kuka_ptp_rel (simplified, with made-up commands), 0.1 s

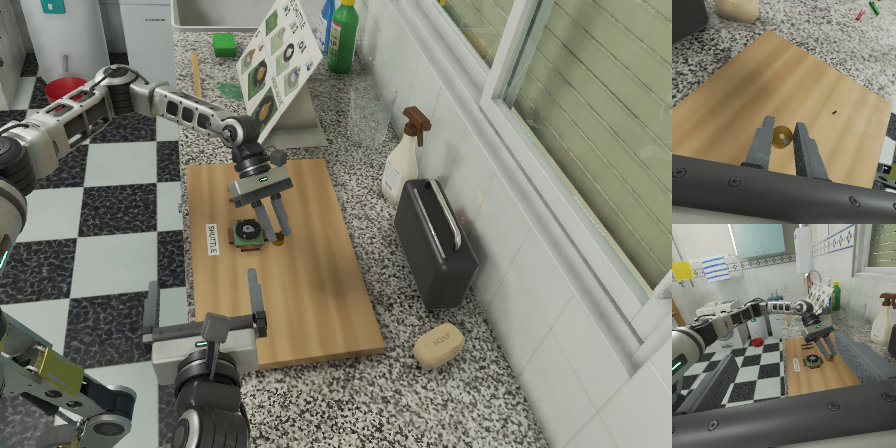R joints 59 32 -13 98 124 -82 143, 417 -106 1227, -11 99 -7, 99 11 8, 110. L joints 90 65 -87 99 -66 50 -32, 523 204 1003, 38 -64 -67, -86 -52 1, 23. Torso joints 374. Base. Camera 481 -556 1798, 14 70 -70, 99 -8 11

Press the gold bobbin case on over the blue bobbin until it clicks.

L: PTP_REL {A1 -0.88, A2 -0.01, A3 1.23, A4 -2.37, A5 3.42, A6 3.91, A7 -6.33}
L: GRIP(0.4)
